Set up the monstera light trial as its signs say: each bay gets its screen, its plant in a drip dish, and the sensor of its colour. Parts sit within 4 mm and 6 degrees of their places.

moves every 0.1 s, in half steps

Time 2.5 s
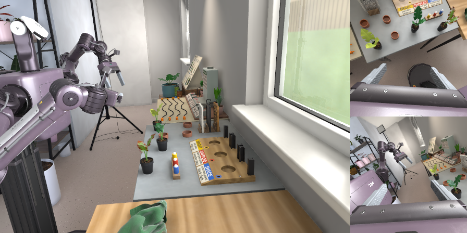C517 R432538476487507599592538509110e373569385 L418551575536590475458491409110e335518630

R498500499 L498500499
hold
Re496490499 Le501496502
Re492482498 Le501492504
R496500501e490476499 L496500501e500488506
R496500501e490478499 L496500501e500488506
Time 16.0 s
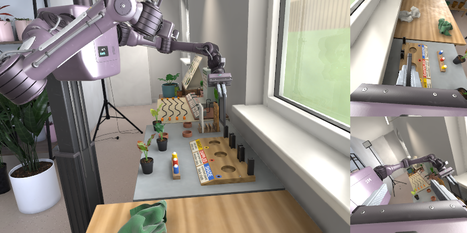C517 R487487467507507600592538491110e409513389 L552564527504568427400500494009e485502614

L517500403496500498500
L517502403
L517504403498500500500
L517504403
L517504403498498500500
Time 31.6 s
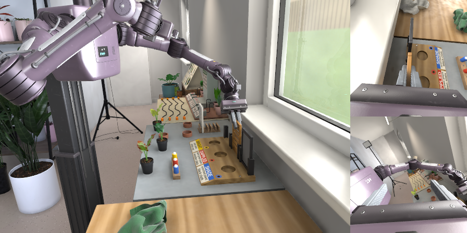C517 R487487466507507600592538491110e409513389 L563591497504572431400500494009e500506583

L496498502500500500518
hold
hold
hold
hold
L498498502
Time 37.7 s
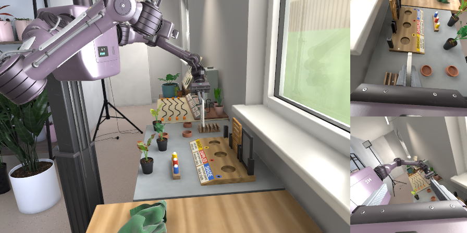C517 R487487467506507600592538491110e409513389 L534583585504574433400500494009e463490633

L528432446
L533436434498502500500
L535444426496502500500
L537458422496500500500
L538470418
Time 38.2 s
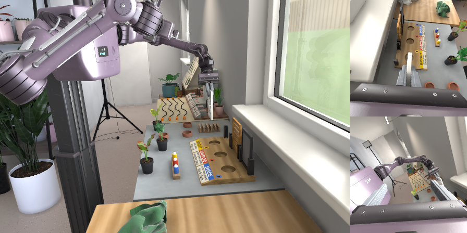C517 R487487467507507600592538491110e409513389 L544569565504573431400500494009e469489630

L540480415496500500500e555504464
L540490415e553504456
L540496413496500498500e555508454
L540502413
L536508418498498500500
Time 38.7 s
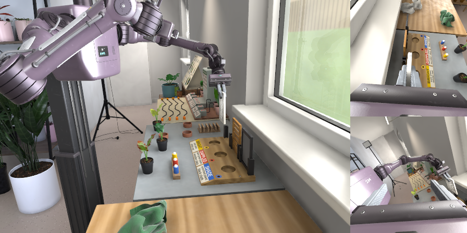C517 R487487467507507600592538491110e409513389 L556567541504571429400500495009e483491619

L531510428498498500500
L521516451
L512518475
L501512492
hold
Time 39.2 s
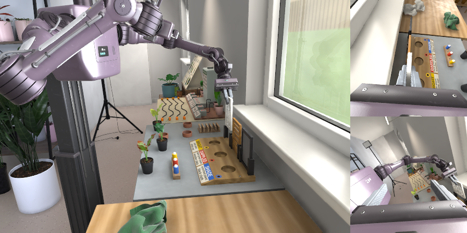C517 R487487466507507600592538491110e409513389 L561572532504570429400500494009e490494610

hold
L498498500
L498500498
L498506500
L498512502
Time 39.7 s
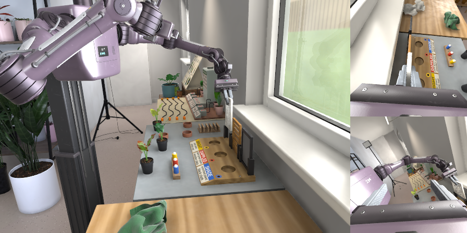C517 R487487466507507600592538491110e409513389 L561573532504570429400500494009e490495610

L498510504
L498506504502500500500
L496506500506500500500
L496510494508500499500
L497526492506500500500
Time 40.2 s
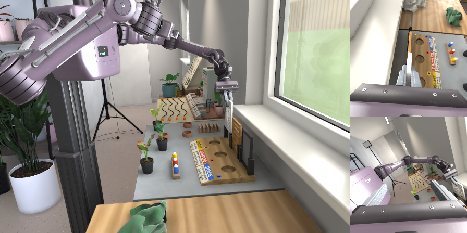C517 R487487466507507600592538491110e409513389 L561576531504573432400500494009e491495608

L499542492504500500500
L498552496
L496556500
L496546500
L498530500
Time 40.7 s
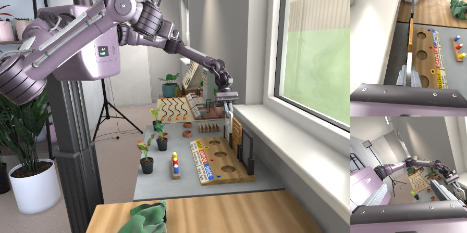C517 R487487467507507600592538491110e409513389 L561590531504574432400500494009e493501603

L498512500
L496502500
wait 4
L498500502
hold
hold
L498500502500500500518
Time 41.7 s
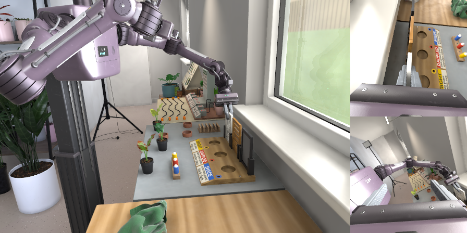C517 R487487466507507600592538491110e409513389 L561591531504574433400500494009e493502602

hold
hold
hold
hold
hold
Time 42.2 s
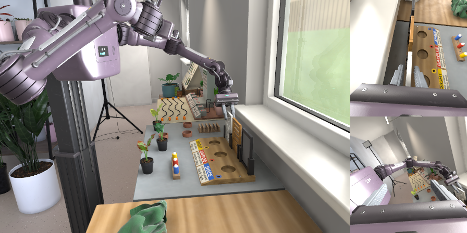C517 R487487466507507600592538491110e409513389 L561591531504574433400500494027e493502602

L496494502
L495478512500498500500
L496460524500494500500
L493446544500488498500
L488438563498482498500
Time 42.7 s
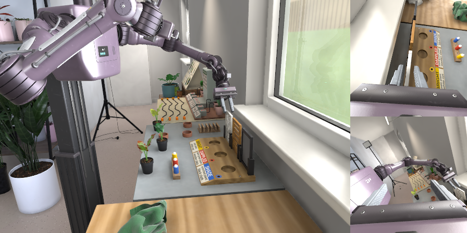C517 R487487466506507600592538491110e409513389 L561582538509574433401501487027e490498609

L482446579498478500500
L478462589498476500500
L472482590496474498500
L464502588496472498500
L458516583498472500500
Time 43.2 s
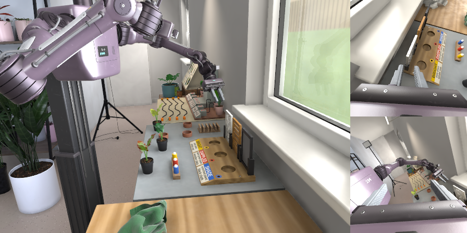C517 R487487467507507600592538491110e409513389 L554576560525572435406502465027e471493629

L452528579498472500500
L449536575498470498500
L445540572498470498500
L445542568496470498500
L443546566496470498500
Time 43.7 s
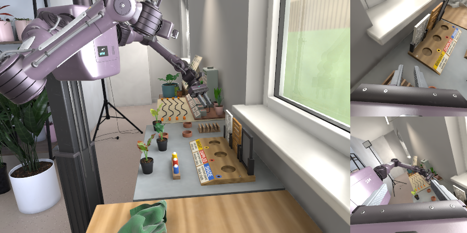C517 R487487467507507600592538491110e409513389 L539587583545570444421501438027e454487637

L441548564498472498500
L444548562498472498500
L444550562498472498500
L442550562498472498500
L442550562498474498500
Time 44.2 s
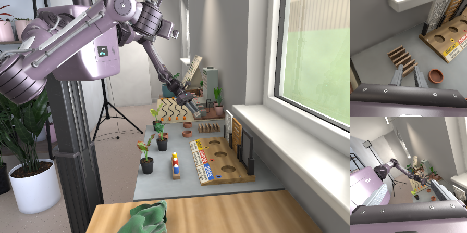C517 R487487467507507600592538491110e409513389 L525600599558569456439501421027e449485638

L440550560498478498500
L442550558498482498500
L446546554498486500500
L459536541500492500500
L470524526
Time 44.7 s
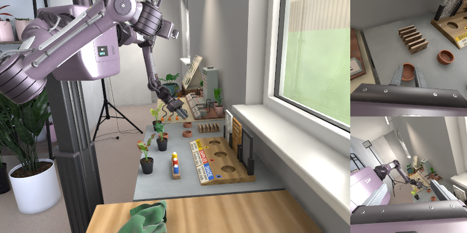C517 R487487467507507600592538491110e409513389 L510614615564568464451500413027e453492637

L483512513
hold
hold
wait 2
L498498498500500500540
L498498498500500500540
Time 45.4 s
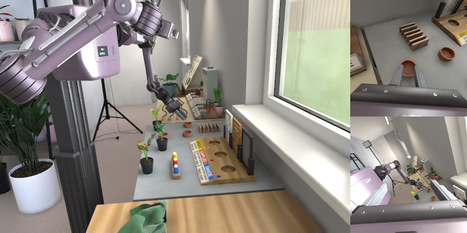C517 R487487467507507600592538491110e409513389 L509615616564568464451500413027e454493637

L498498500500500500540
L498498500500500500540
L498498500500500500528
hold
hold
hold
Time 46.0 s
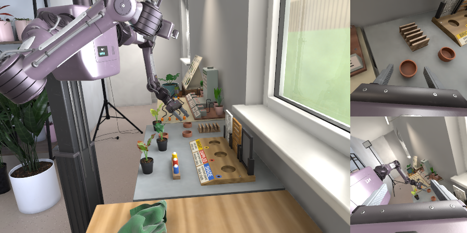C517 R487487467507507600592538491110e409513389 L509615616564568464451500413076e453493637

L498502498
L509516493
L519530487
L519532487
L515526489500498498500
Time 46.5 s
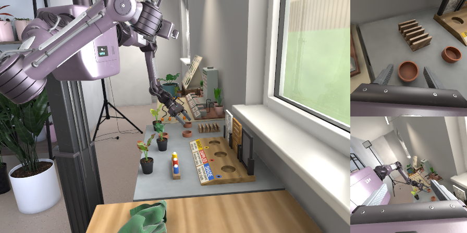C517 R487487467507507600592538491110e409513389 L513621614564568464451500413076e457499635

L508512495
L500502498500500500500
hold
hold
L498498498500500500475
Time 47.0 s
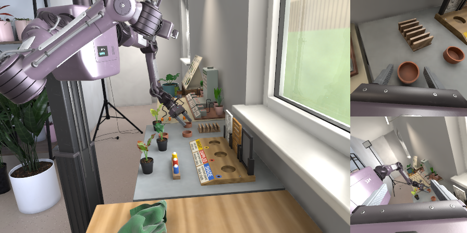C517 R487487467507507600592538491110e409513389 L513622613565568464452500412076e458501634

hold
hold
L498498500
hold
hold
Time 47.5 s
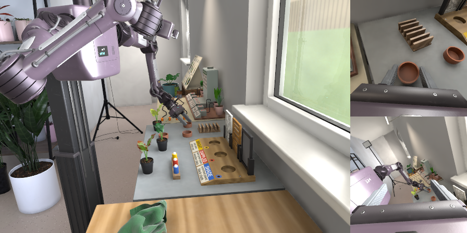C517 R487487467507507600592538491110e409513389 L514622613564568464452500412054e458501634

L498494498
L503478490
L512460475
L524450450
L535448428
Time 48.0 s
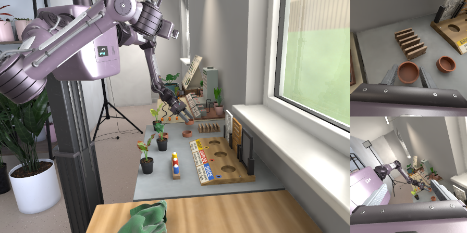C517 R487487467507507600592538491110e409513389 L518614605565568464452500412054e455495636

L540454415
L540464409
L541476403
L537486402500498500500
L535496400500496500500
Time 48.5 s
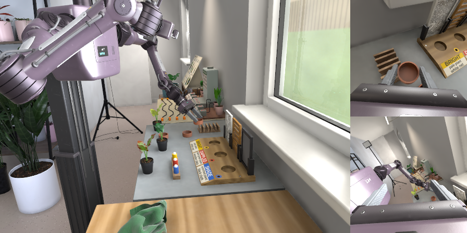C517 R487487467507507600592538491110e409513389 L529607579565568465453500412054e458494635

L533500400e548538471
L531504398500498500500e555538464
L531506400
L531510400500496500500
L531512400
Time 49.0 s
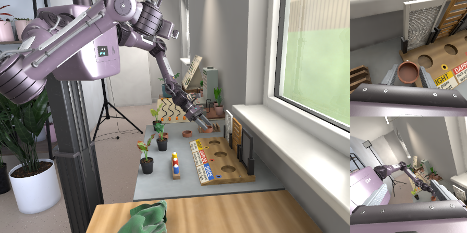C517 R487487467507507600592538491110e409513389 L538609554566568467455500411054e471505625

L529514404
L526518414
L518520437
L509522463
L501514486
